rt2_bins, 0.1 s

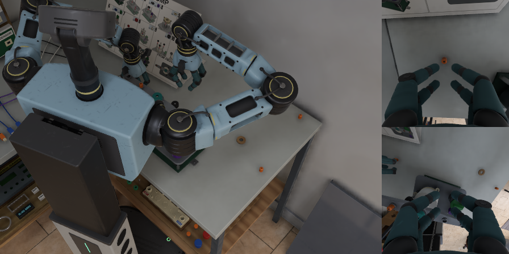R 345 -135 259, -1 0 -100, 0 -100 0, 19, tips 18 -17 131, 19 18 131, -19 18 131, -19 -18 131. L 422 112 56, 0 0 -100, -28 -96 0, 21, tips 19 19 131, 19 -19 131, -19 -19 131, -19 19 131. Base. Camera -468 -499 1230, 54 24 -81, 40 -92 0

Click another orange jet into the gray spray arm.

0 128 128 128 128 128 128 211 128 128 128 128 128 128 128 128 128 128 128 128 128 129 122 128 128 128 207 128 128 128 128 128 128 128 128 128 128 128 128 128 128 128
